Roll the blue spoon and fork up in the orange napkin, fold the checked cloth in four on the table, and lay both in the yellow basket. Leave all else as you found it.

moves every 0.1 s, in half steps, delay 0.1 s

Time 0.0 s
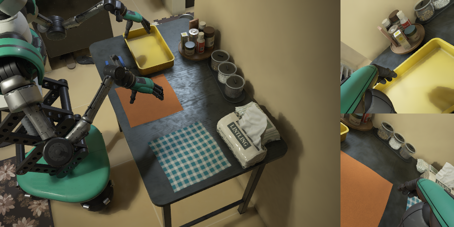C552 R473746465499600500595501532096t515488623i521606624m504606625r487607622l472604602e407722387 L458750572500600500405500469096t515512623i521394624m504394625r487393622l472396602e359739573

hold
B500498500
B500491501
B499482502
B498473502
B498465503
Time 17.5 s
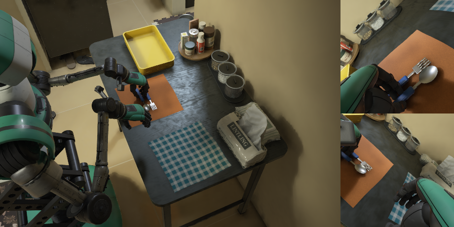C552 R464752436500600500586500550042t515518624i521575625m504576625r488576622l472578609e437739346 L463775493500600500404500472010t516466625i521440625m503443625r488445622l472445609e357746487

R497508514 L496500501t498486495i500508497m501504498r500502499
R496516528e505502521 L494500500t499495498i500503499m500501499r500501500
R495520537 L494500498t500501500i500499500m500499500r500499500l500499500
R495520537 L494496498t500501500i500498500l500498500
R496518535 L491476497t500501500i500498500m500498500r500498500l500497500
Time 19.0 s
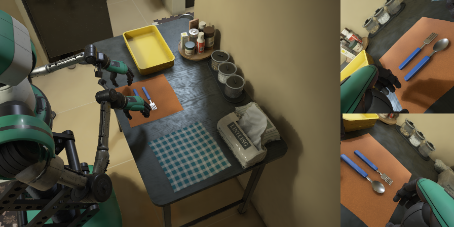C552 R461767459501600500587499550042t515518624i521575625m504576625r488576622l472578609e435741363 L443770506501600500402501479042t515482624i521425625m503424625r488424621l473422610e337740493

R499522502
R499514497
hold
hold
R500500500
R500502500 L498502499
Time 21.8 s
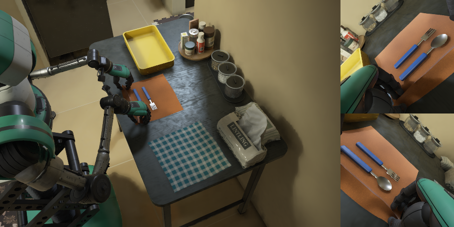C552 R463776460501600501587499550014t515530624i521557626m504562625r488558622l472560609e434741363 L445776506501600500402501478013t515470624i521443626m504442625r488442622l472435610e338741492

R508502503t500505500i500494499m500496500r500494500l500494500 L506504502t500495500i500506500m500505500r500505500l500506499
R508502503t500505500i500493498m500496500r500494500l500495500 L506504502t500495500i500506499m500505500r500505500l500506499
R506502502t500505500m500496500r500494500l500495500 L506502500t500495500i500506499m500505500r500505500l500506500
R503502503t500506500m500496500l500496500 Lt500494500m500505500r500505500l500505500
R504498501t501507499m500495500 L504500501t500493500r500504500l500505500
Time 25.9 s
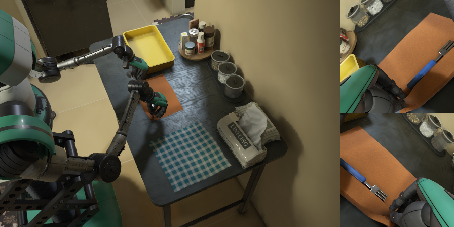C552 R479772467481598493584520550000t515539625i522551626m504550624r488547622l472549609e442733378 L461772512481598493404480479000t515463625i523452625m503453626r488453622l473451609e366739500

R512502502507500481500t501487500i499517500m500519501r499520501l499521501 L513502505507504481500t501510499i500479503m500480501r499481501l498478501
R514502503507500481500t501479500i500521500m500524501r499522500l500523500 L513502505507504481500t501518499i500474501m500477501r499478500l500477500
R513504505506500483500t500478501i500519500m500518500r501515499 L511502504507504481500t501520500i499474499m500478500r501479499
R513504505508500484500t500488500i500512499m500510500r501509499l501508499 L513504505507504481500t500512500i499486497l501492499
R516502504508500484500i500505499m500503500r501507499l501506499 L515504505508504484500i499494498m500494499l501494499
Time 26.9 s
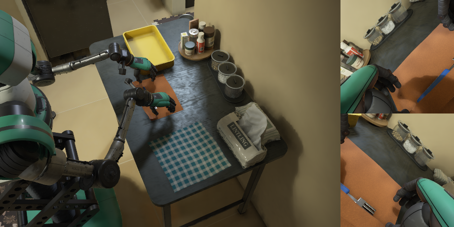C552 R488773470509600503586491550042t515518624i521575625m504575626r488576622l472578609e441735373 L470773515509600503402509484043t515482624i521424625m504425625r488424622l473422609e360741497

R523498508507500488500 L524498509505500487500
R524494509506500489500 L524494509506500489500
R530484511500500500500 L529484513500500500500
R539476514496500511500 L537478516496500511500
R546484519492500523500 L546484519490500522500
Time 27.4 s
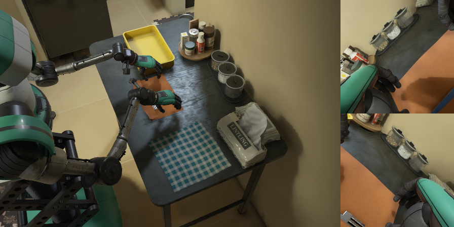C552 R496771473515599506585484550042t515518624i521575625m504575626r488576622l472578609e443733375 L478771519515599506403516484043t515482624i521424625m504424625r488424622l473422609e364741497

R544500518490500526500 L545498516489500526500
R528502512493500519500 L531500509492500516500
L510498502498500506500
hold
hold
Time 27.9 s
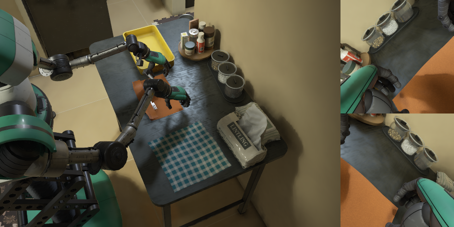C552 R503771476500600500586500551042t515518624i521575625m504575626r488576622l472578609e447725385 L485771521501600500401501484043t515482624i521424625m504424625r488424622l473422609e379736500

R500500500
hold
R503508503 L501508503
R504518506e504492508 L502520505499500502500
R504526508e505488508 L502528505
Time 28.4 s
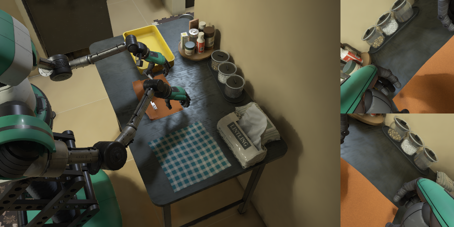C552 R504772476501600500586499550042t515518624i521575625m504575626r488576622l472578609e447725385 L485772522501600500401501484043t515482624i521424625m504424625r488424622l473422609e379736500

R502528505e505490504 L502528505
R500522500e504496501 L499522502
R499512497500500500500e503500499
L499506497
hold
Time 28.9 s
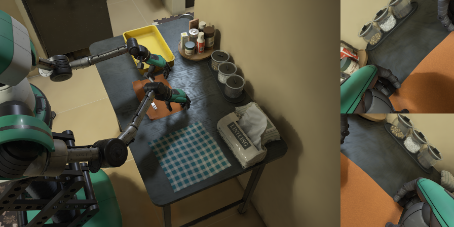C552 R504776477501600500586499550041t515519624i521575625m504575626r488576622l472578609e448723386 L485776522501600500401501484042t515482624i521424625m504424625r488424622l473422609e380736500

Rt499499500
R500504500t500505500i500496500m500495500r500495500l500494500 L498506499t500495500i500505500m500505500r500505500l500506500
R498502499 L497504497
R494500498i500496500m500494500r500495500l500494500 L495502496t500495500i500505500m500505500r500505500l500506500
R494500498t500504500i500496500m500494500r500495500l500494500 L493502495t500495500i500505500m500505500r500505500l500505500
R494502498t500504500i500496500m500494500r500495500l500495500 L492502497t500496500i500505500m500505500r500505500l500505500
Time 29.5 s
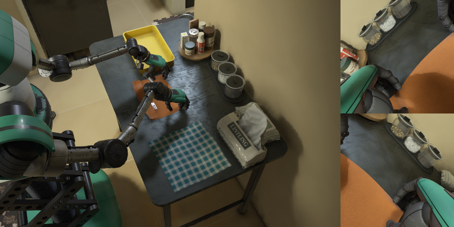C552 R503776477500600500586500550033t515523624i521572625m504570626r488571622l472572609e448724385 L485776522501600500401501484034t515478624i521429625m504429625r488429622l472428609e379736500

R494502498i500496500m500494500r500495500l500495500 L492502497t500496500i500505500m500505500r500505500l500505500
R492502497t500504500i500496500m500494500r500495500l501495500 L493502495t500496500i500506500m500505500r500505500l500505500
R494502498t500504500i500496500m500494500r500495500l501495500 L495502496t500496500i500506500m500505500r500505500l500505500
R494500500t500503500i500496500m500494499r500495500l500495500 L495504496t500495500i500506500m500505500r500505500l500505500
R494500500t500504500i500496500m500494499r500495500l500496500 L492504497t500495500i500506500m500505500r500505500l500505500
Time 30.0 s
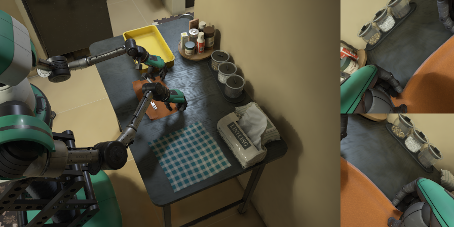C552 R502776476501600500586499550019t515529624i521565625m504560626r488563622l473563609e448725384 L483776521501600500401501484020t515472624i521436626m504437625r488437622l472436609e378737499

R494502500t500504500i500496500m500495500r500495500l500496500 L492504497t500495500i500506500m500505500r500505500l500505500
R494500498t501504500i500495500m500496500r500495500l500495500 L492504497t500495500i500507500m500505500r500505500l500505500
R494500498t501504500i500495500m500495500r500495500l500495500 L492504497t500495500i500507499m500505500r500505500l500505500
R494502498t501504500i500495500m500495500r500495500l500495500 L492504497t500495500i500507499m500505500r500505500l500505500
R494502500t500504500i500495500m500495500r500495500l500495500 L493504495t500495500i500507499m500505500r500505500l500505500
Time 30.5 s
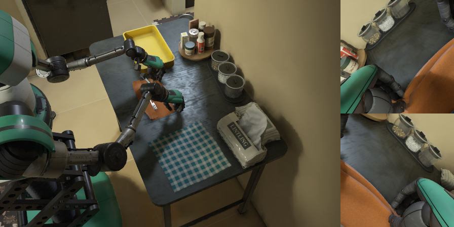C552 R500776476501600500586499550007t515534624i521559625m504553625r488555622l472556609e448726383 L482776520501600500401501484005t515465625i521445626m504445625r488445622l472444609e376737499

R494500500t500504500i500495500m500495500r500494500l500495500 L493502495t501495500m500505500r500505500l501505500
R494502498t500505500i500495500m500495500r500494500l500495500 Lt501494500i500505499m500505500r500505500l501505500
Rt500506500i500494500 L496504499t501493500i500505499m500505500r500505500
R495494496t500507500i500494500m500498499 L494494498t501493499
R491480495t500503499i500493498 L487480495t501492497i499506498m501503498
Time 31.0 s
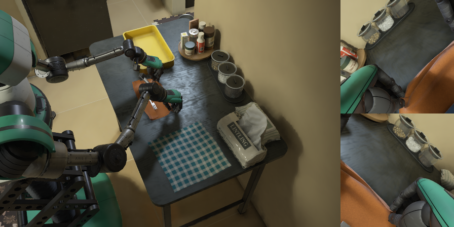C552 R499776476501600500586499551000t515536626i521553626m504550627r487547622l472550609e447726383 L481776519501600500401501484000t514461626i522448626m503451626r487452622l473451609e375738499

R483466494t500510497i499495498m501495497 L481468493501500498500t502485495i498509497m501505497
R474460490501500496500t501515495i499493498m501495498 L474462489502500494500t502480493i498511496m501506497
R474470490502500494500t502520493i499493497m501495498 L474470489
Ri499492497 L485484495501500498500
hold
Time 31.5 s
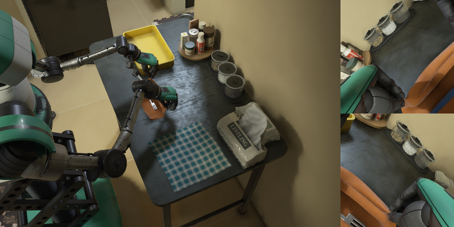C552 R494768474503600501586496550000t515538625i521551626m504548626r488547622l472549609e447728379 L476769517503600501401503484000t514461625i521449626m504451626r488453622l473451609e370739500

R502500501
hold
hold
hold
hold
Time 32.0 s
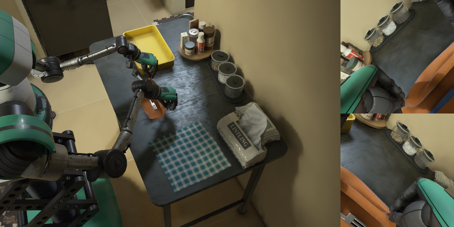C552 R494768474503600501586497550000t515538625i521550626m505548626r488547622l472549609e447728378 L476769517503600501401503484000t514461625i521449626m504451626r488453622l473451609e369739500

L501498498
hold
hold
R498498499
Rm500495497
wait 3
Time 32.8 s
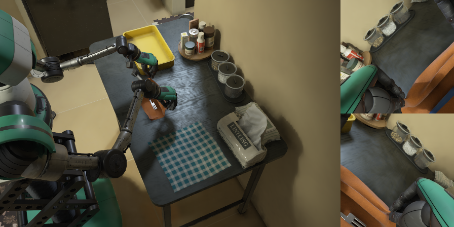C552 R494768474503600501586497550000t515538625i521550626m504548626r488547622l472549609e447728378 L476769517503600501401503484000t514461625i521449626m504451626r488453622l473451609e369739500

R480482491501500496500 L479482492501500496500
R459466483502500494500 L459466485502500494500
R443468475503500492500 L442468479505500491500e438512490
R437482475503500491500 L439484476505500491500
R437502475504500489500e485524460 L437502475503500491500
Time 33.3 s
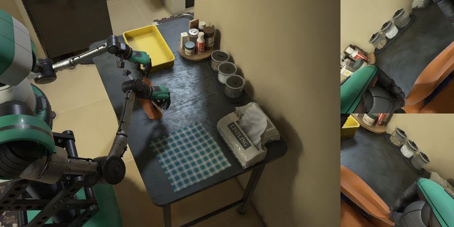C552 R485763470508600503586492550000t515538625i521550626m504548626r488547622l472549609e446731374 L467763514508600503402509484000t514461625i521449626m504451626r488453622l473451609e361740500

R441512476503500491500e483520464 L440512478503500491500
R448520479503500492500e481520470 L447520481503500492500
R456522482502500494500e481518476 L457522484504500495500
R461524484502500494500e482516479 L463524484504500495500
R463524484502500494500e484514479 L462524486502500494500
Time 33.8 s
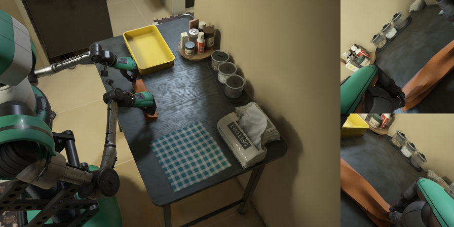C552 R472767465515599506585484550000t515538625i521550626m504548626r488547622l472549609e441736365 L454767509516599506403516484000t514461625i521449626m504452626r488453622l473451609e343741494

R461524486502500494500 L463526484501500496500
R465524485502500494500 L465524485501500496500
R476516491 L477514492
hold
R500500500 L500500500
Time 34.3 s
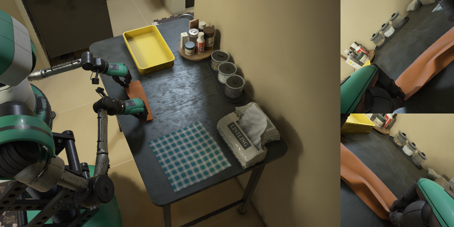C552 R464772462520598508584479550000t515538625i521550626m504548626r488547622l472549609e437740360 L446772506519598507403520485000t514461626i521449626m504452626r488453622l473451609e331740488

hold
hold
hold
hold
R496500499497500508500t501514495i500495498m500499499r500503500l499503501 L496500499498500506500t502485495i500507498m500502498r499496500l499497501
R491502495493500514500t500498499i500510501m499513501r499515502l497514502 L492502497496500511500t502502499i501489502m500488500r499485502l496487503
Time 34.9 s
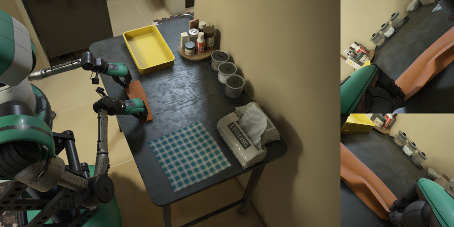C552 R464772462519598508584480550000t515538625i521550626m504548626r488547622l472549609e437740360 L446772506519598507403520485000t514461626i521449626m504452626r488453622l473451609e331740488

R489502494491500518500t500480500i500523502m499532503r498533502l498527502 L490502498495500513500t501522500i500475501m500471501r498469501l497473502
R489502494493500519500t500472500i500529500m500531500r499534501l500528500 L490502498495500515500t501529499i499471500m500469500r500472500l501467499
R489502494493500519500t500475500i500524499r501522498 L490502498493500514500t500527499i499477498r501482499
R488502493493500519500m501509497l502509498 L491500497493500514500t500514499i500486498m500489499r502490499l503490498
R486502493492500516500r501501498l502506498 L491500497495500515500i500494499m500496499r501493499l501496499
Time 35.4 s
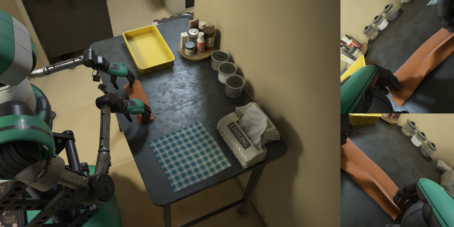C552 R461773460503600501586497550051t515514625i521580626m504580626r487583623l471580610e437740362 L443773505506600502402507484052t515487625i521421626m504420626r487422622l472416610e333740491

R484502492493500514500l502504499 L491500497495500515500t500501500
R482502491495500513500 L488502498495500513500
R480502491495500513500 L486502497494500511500
R478500490496500511500 L483500494494500511500
R477500492496500511500 L483500494497500509500
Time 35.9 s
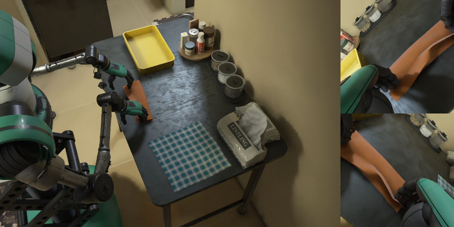C552 R456773458490599496586510550057t515511624i521583626m504582625r487583621l473585609e436740363 L440773504495600497401494484058t515490624i521417625m504417625r487416622l472414609e336739494

R478498490495500513500 L483500494497500509500
R483492489493500512500e504496501 L483500494497500509500
R492470487500500500500 L483500494497500509500
R506452479505500485500 L481500493497500509500
R524448458507500481500 L481494493497500508500
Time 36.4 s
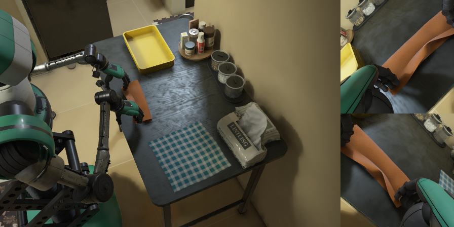C552 R452769455485599495585516550057t515511624i521583626m504582625r487583621l473585609e436740363 L435774503486599495402486484058t515490624i521417625m504417625r487416622l472414609e336738496

R542456437505500485500 L484484496
R554464422503498491500 L490470505501500496500
R557470414502498494500 L500458513505500487500
R560470411502498494500e514470407 L523456519506494483500
R561470409502500494500e513462407 L545460523508488484500
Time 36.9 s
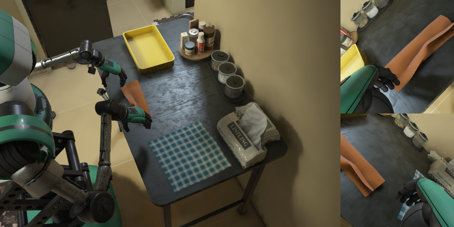C552 R464759437496600499586504551057t515511624i521583626m504582625r487583621l473585609e439737346 L433767504490599496402489484058t515490624i521417625m504417625r487416622l472414609e333737496

R561472409502500494500 L566468524507484486500
R554474415501498496500 L570474523506482489500
R534482446 L548484515503488492500
R513492481499500497500 L518494504
hold
